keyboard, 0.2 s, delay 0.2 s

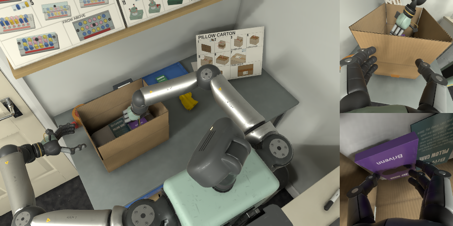R -173 1149 746, -20 92 34, -94 -9 -32, 65, tips 0 -47 145, 23 48 147, 0 36 146, -23 36 146. L -404 1032 559, 74 37 56, 60 -1 -80, 89, tips 0 54 145, 23 -53 147, 0 -53 146, -23 -53 147. Camera 1258, 0 83 56, 100 -1 0

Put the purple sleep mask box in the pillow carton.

R> x1 thumb 0 -7 0 index 0 8 0 middle 0 1 0
